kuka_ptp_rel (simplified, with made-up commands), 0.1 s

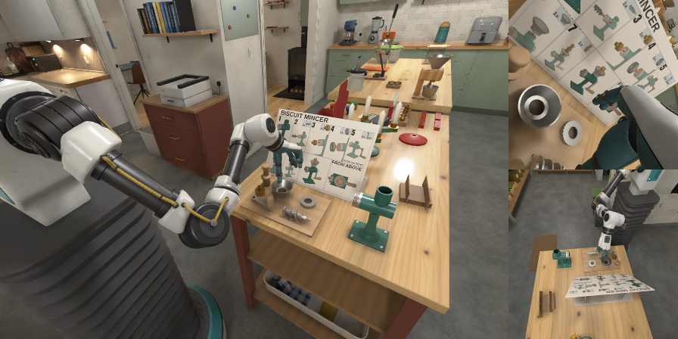R joints 9 41 108 19 -85 15, 455 -473 1021, -10 -25 -96, 98 -21 -4, 96, tips 15 -12 123, 23 106 124, 6 106 125, -10 40 66, -22 39 60. Torso joints 448. Base. Camera -173 -700 1492, 71 42 -56, 46 -89 -8

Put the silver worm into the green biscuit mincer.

PTP_REL {A1 -2.90, A2 3.15, A3 0.88, A4 2.34, A5 1.91, A6 0.91}
